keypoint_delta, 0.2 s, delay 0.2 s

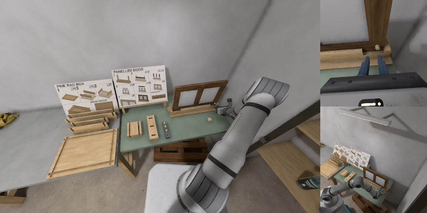R 495 695 636, -13 57 82, 98 -4 18, 21. Base. Camera 766, 0 73 68, 100 0 0

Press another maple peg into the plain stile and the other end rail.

R406470473527556455540546455 B500500500
